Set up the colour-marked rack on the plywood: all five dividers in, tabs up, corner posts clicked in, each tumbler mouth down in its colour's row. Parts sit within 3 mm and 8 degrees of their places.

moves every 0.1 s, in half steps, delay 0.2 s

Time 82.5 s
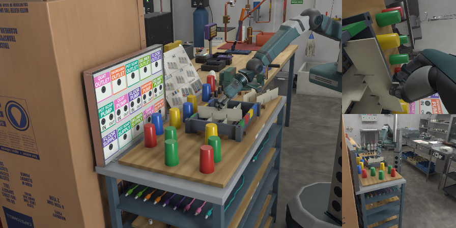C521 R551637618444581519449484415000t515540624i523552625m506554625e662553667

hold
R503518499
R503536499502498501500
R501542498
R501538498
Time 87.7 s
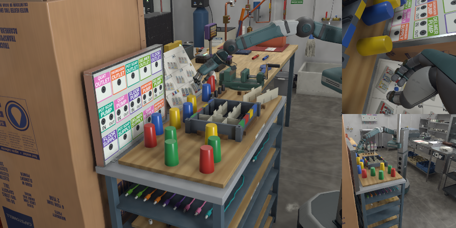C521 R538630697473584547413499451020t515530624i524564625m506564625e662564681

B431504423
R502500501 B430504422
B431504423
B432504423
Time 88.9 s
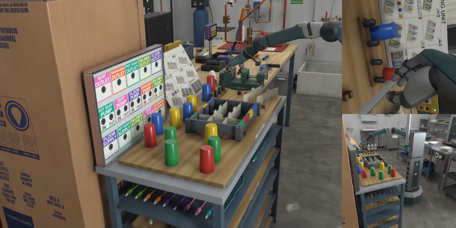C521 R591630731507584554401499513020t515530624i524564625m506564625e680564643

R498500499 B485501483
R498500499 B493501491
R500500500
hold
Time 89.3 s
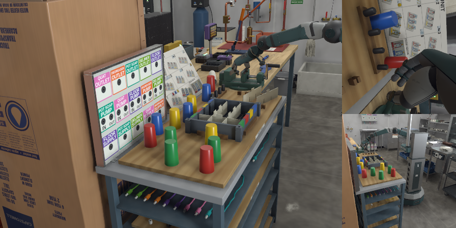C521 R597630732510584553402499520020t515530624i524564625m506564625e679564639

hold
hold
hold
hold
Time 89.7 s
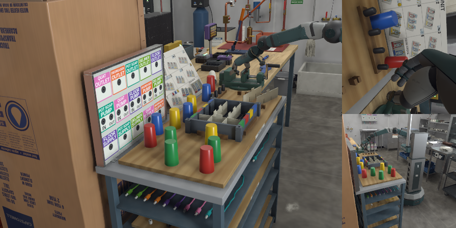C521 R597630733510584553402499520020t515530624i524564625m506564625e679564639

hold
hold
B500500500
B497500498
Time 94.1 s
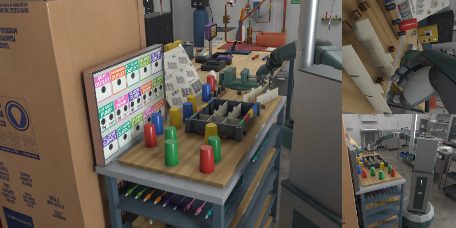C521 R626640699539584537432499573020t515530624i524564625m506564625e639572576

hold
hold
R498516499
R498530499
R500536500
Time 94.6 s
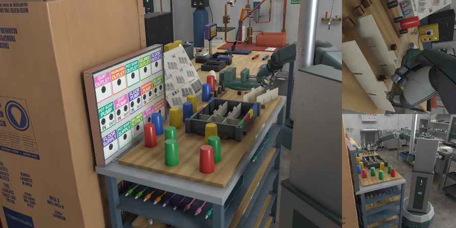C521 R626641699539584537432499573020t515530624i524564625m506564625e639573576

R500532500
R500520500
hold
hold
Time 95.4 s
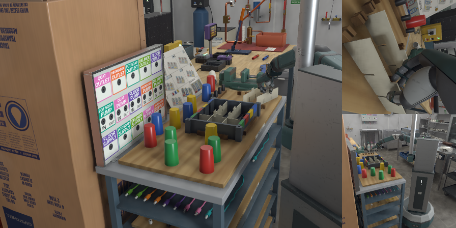C521 R626648699539584537432499573015t515532624i524562625m506562625e638577577

Ri500495500m500496500
Rt500504500i500495500m500495500
Rt500504500i500494500m500495500
Rt500504500m500495500
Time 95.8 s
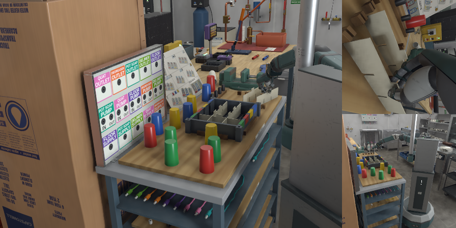C521 R626648699539584537432499573005t515536624i524556626m506557625e638577577

Rt500500499i499498499m501500500
Rt501505498i499497498m500499499
Rt501511496i498496498m500497498
Rt501513496i499495498m499495497
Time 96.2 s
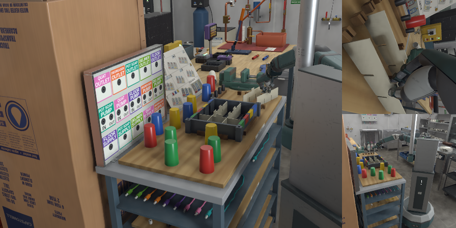C521 R626648699539584537432499573001t515537624i524552626m507554625e638577577

R501496498
R500484500i499493497m499494497
R500468500
R501452498i498494498
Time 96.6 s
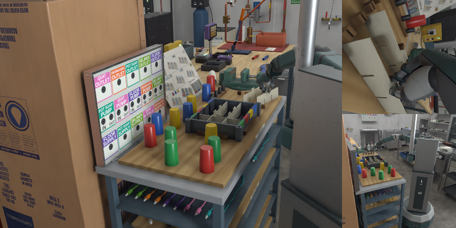C521 R626648699539584537432499573000t515540624i524552625m506554625e639576577

R501436498498500499500
R500416500
R500400500
R501394498
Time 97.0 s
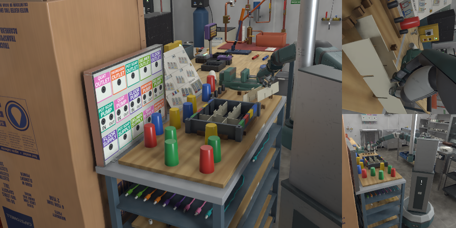C521 R626636699539584536432500573000t515540624i524552625m506554625e639569575

R501394498
R502394501
R499396497
R489406482501498498500
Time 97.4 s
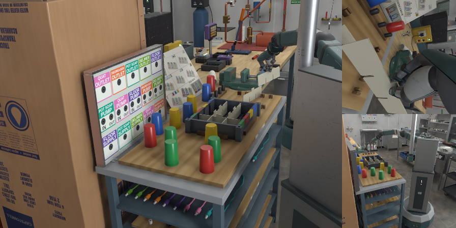C521 R626617699539584536432500573000t515540624i524552625m506554625e639564574

R477418463503494499500
R462444437503492499500
R452474418503488499500
R445492407501486496500
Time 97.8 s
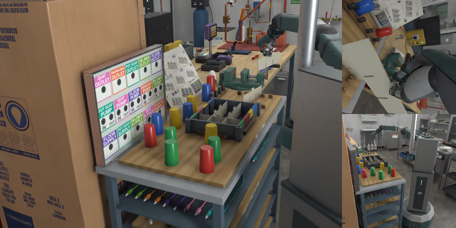C521 R622595694539584539430500571000t515540624i524552625m506554625e638548566

R443498407501486496500
R442502409501486498500
R445502412501486498500
R453502425501488498500
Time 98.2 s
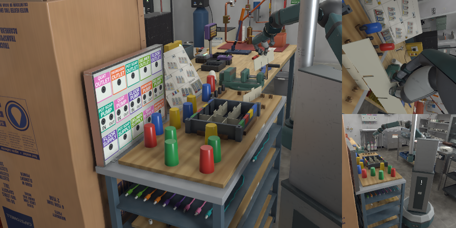C521 R610592675536582544423500563000t515540624i524552625m506554625e635529550

R466500444501490498500
R480500470
R492500491
hold
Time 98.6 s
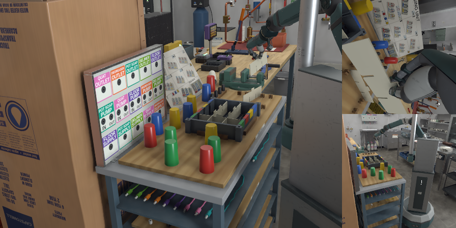C521 R602593662534581548418500557000t515540624i524552625m506554625e635523542

hold
hold
B504500502
B510500505
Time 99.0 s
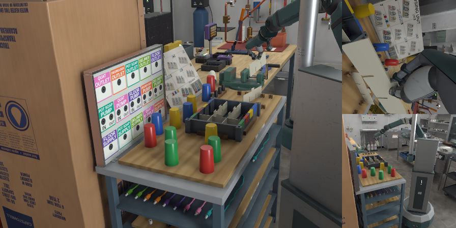C521 R601593661533581548418500557000t515540624i524552625m506554625e635522541

B517500508
B524500511
B532500514
B538501518
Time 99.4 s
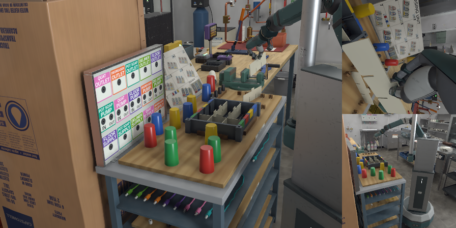C521 R603593662533581549417500555000t515540624i524552625m506554625e639523544

B544501521
R498500499 B549501522
B555501523
B559501527
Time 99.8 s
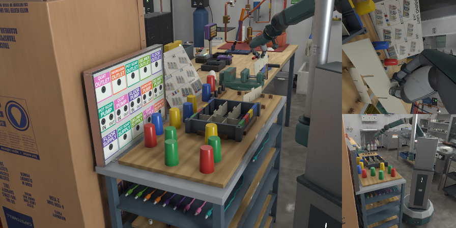C521 R608593668530581550414500550000t515540624i524552625m506554625e653523553

B563502529
R500500500500500500500 B567502531
B569502531
B571502532
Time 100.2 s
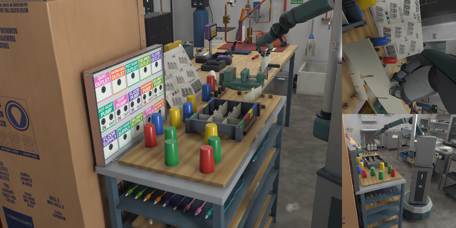C521 R616593677525581553410500543000t515540624i524552625m506554625e671523566

B572502533
Rm500495498 B573502533
B573502533
B572502533
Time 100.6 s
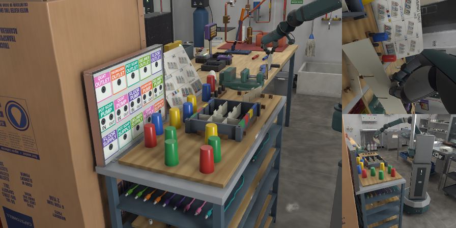C521 R625593689520581555406500534000t515540624i524552625m506554625e690523584

B570502532
B567502531
B564502529
B560502527
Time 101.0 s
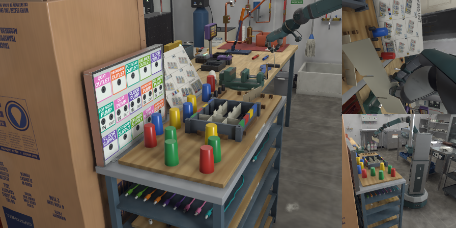C521 R632593701514581557403500525000t515540624i524552625m506554625e708523603

B556502525
B551502523
B545501519
B539501516
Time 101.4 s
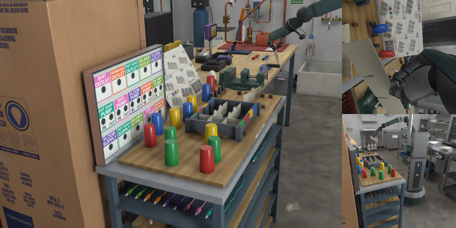C521 R637593712510581558401500516000t515540624i524552625m506554625e720523620

R501498498 B533501514
B527501512
R500500500 B520501507
B512501505
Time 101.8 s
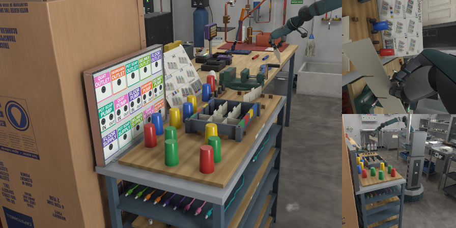C521 R640593719507581558401500511000t515540624i524552625m506554625e727522630

B505501503
B504501505
B509501512
B516501521
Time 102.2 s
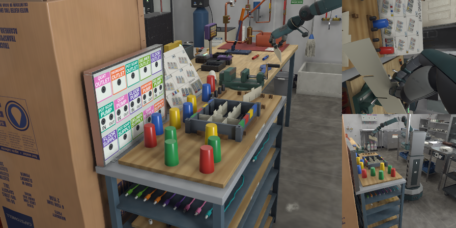C521 R642593722506581558401500510000t515540624i524552625m506554625e729523633

R502500501 B524501528
B531501533
B537502540
B543502548
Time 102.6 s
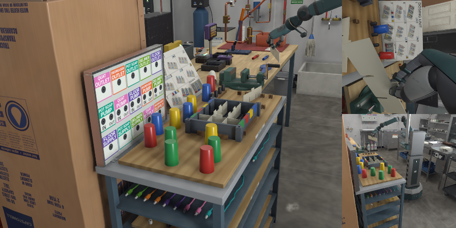C521 R636593719502581558400500503000t515540624i524552625m506554625e730523639

B548503555
R500500500 B553503561
B557504567
B561504571
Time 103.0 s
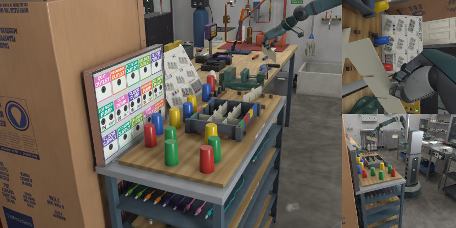C521 R627593715492581558401500487000t515540624i524552625m506554625e732523651

B564505574
R498500499 B567505578
R498500499 B568505580
B569505581
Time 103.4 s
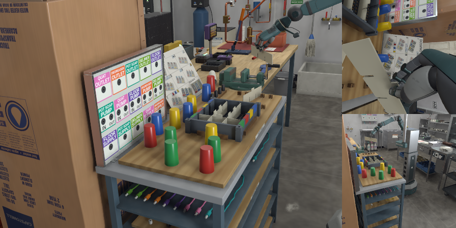C521 R615593707480581555406500465000t515540624i524552625m506554625e732523668

B569505581
B568505580
B567505579
B565505576
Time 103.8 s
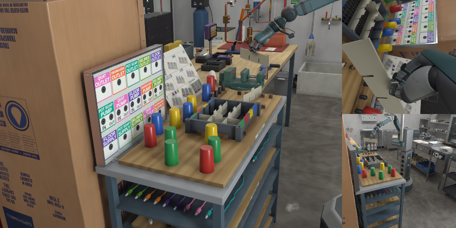C521 R604593695467581548418500443000t515540624i524552625m506554625e727523686

B562505573
B558505568
B553504561
B549503554
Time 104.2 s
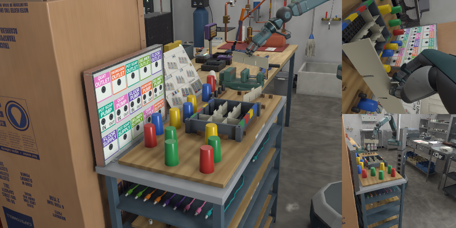C521 R596593680456581539434500425000t515540624i524552625m506554625e718523701

R500498500 B544503549
B539502543
R502500501 B532502534
B525501525
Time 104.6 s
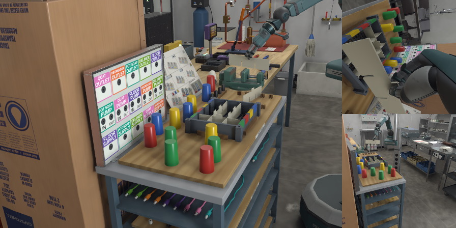C521 R593593669450581530448500415000t515540624i524552625m506554625e710523710

B518501517
R500498500 B511501509
hold
hold
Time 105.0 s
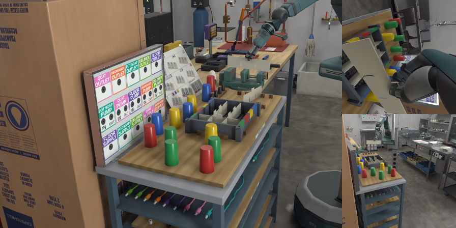C521 R592593665448581527455500411000t515540624i524552625m506554625e706523714

hold
hold
hold
hold
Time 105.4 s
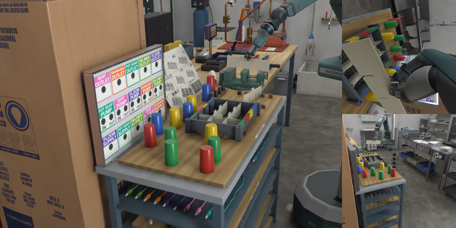C521 R592593666448581527454500411000t515540624i524552625m506554625e706523714

hold
hold
hold
R476500483498500499500 B500500500
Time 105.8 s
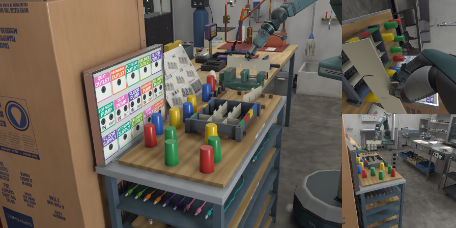C521 R592593665448581527455500411000t515540624i524552625m506554625e706523714

R450498462496502501500
R427502446494502500500
R417504438493502502500
R419520439493502502500
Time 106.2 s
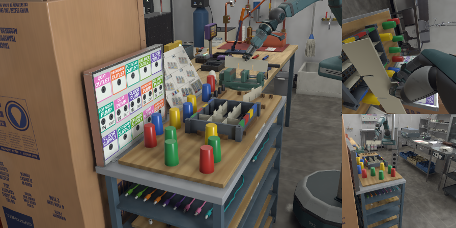C521 R585593660448582526454499411000t515540624i524552625m506554625e698530710

R429542447493502502500
R454574468
R481598487
R497608497
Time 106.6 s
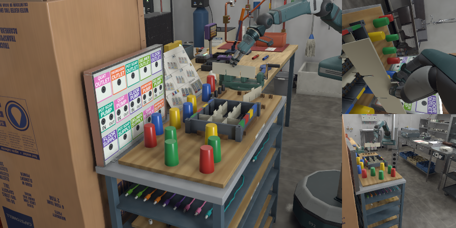C521 R568599648449583523452495412000t515540624i524552625m506554625e685550702

R501608498
R501594498t502511496m499494497
R500570500
R502534501
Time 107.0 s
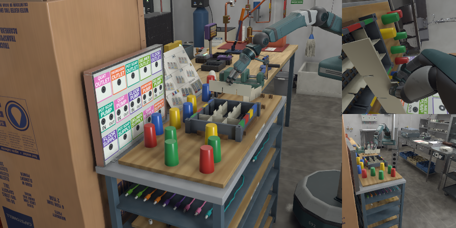C521 R567622647448583523452494412000t515540624i524552625m506554625e681557700

R502512501
hold
R502498501
hold
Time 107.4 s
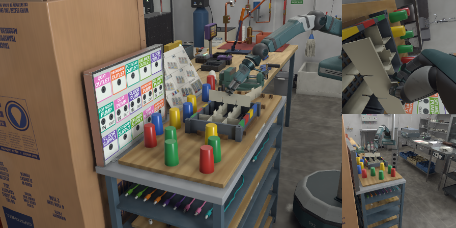C521 R567629647448582522452494412000t515540624i524552625m505553625e681559700

hold
hold
hold
R501502498503498499500
R501508498504496499500
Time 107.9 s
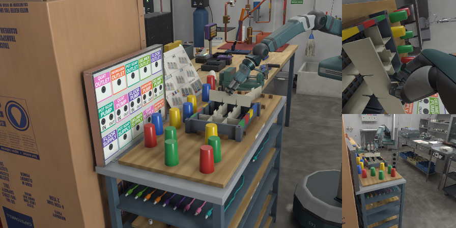C521 R567629647448582522453494412000t515540624i524552625m505553625e681559700

R501522498
R500530500
R503522499
R505508497
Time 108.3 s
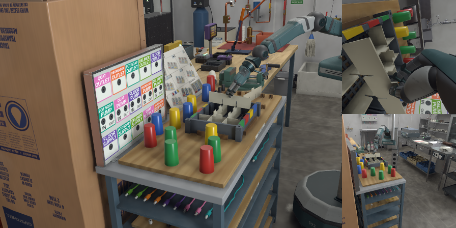C521 R567633647448582523454496411000t515540624i524552625m505553625e680561699

R507500498
R504500499
R500504500501500498500
R497506501
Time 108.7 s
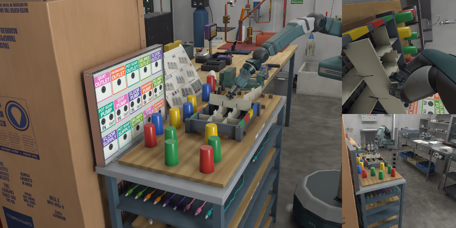C521 R568634647448582523454496411000t515539624i524552625m505553625e680561699

R499508504
R499510504
R499508502
hold
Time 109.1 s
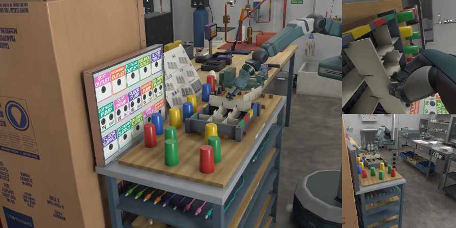C521 R567636647449582524454497411000t515539624i524552625m505553625e679563699

hold
hold
R501518504
R500538506
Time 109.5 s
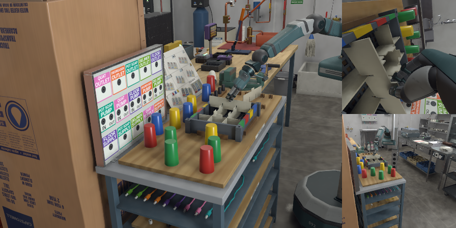C521 R567637647449582524454497411000t515539624i524552625m505553625e679563699

R499542504
R499534504499500502500
R501524503
R501516503
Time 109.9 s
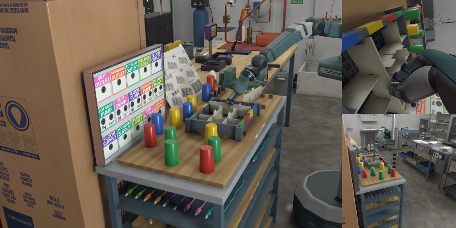C521 R567645648448582524454496411000t515539624i524552626m505553625e678567699

R499508502
hold
hold
Rt501508497i499496498m500496498
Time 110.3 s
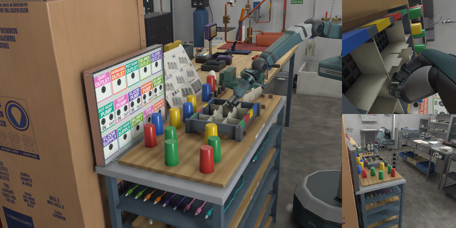C521 R567647648448582524454496411000t515539624i524552625m505553625e678568699

Rt500503499i500498499m500499499
Rt500499500i500501500m500501500
Rt500497500i500503500m500503500
Rt500495500i500505500m500505500
hold
Rt500498500i500505500
Rm500502500
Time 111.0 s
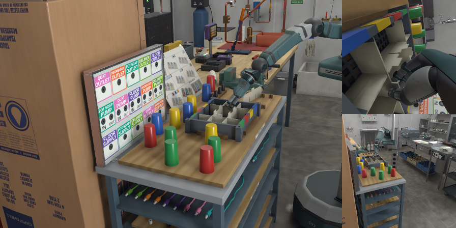C521 R567647648448582524454496411008t515534624i524557625m506558625e678568699

R500494500m501501500
R500470500
R502444501498502499500
R511428506491508495500t500499500
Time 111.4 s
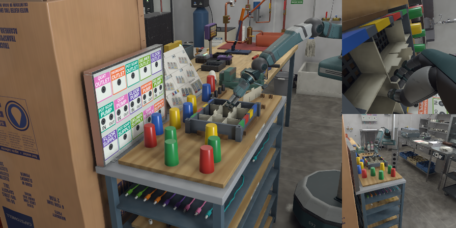C521 R567645648448582524454496411011t515534624i524560625m506560625e678567699

R520432511486514491500t500495500i500504500m500505500
R523452514480520489500
R526474517476524490500
R528488518474524489500
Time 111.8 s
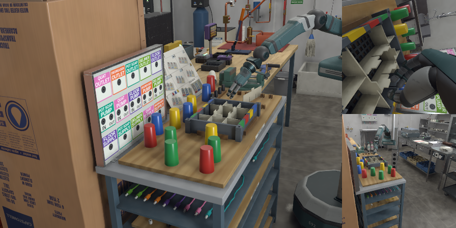C521 R571632650454587520445490417018t515530624i524563625m506563625e682555701

R528492518475524487500
R528496518475524487500
R528498518474524489500
R528500518474524489500
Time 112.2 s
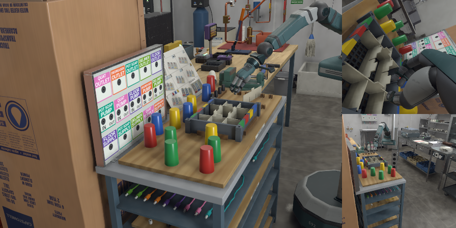C521 R577630653465593510430480432020t515529624i524564625m506565625e686547704

R528500518475524487500
R528500518475524487500
R527498520474524489500
R529500520474524489500
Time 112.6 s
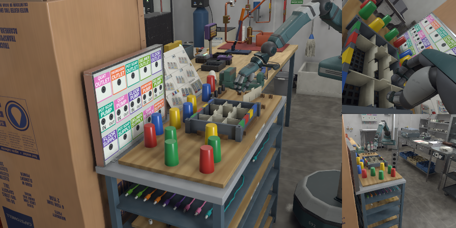C521 R584630656473596497417475450020t515529624i524564625m506565625e689541707

R529500520474524489500
R528500518474524489500
R530500518474524489500
R530500518474522489500
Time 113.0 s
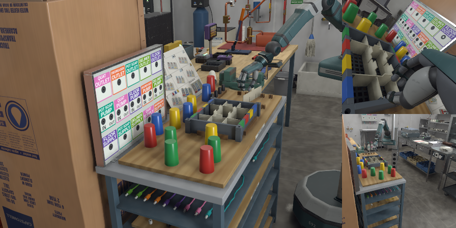C521 R590630659479596482408474472020t515529624i524564625m506565625e692536709

R530500518474522489500
R530502518474524489500
R530502518474524489500
R530502518474522489500
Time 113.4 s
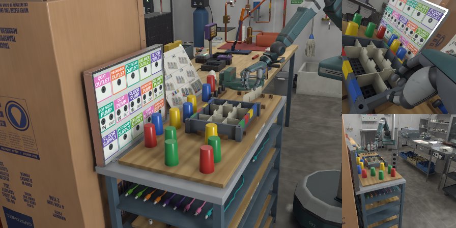C521 R597630663481592466403478493020t515529624i524564625m506565625e696532712

R530500518474522489500
R530502518474524489500
R530502518472524489500
R532502519474522489500
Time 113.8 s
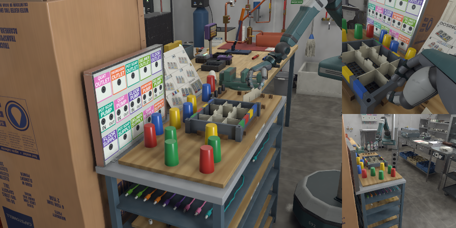C521 R603630666481585451402486514020t515529624i524564625m506565625e699528714

R530502517474522489500
R525502515477518492500
R520502511483514494500
R511500506
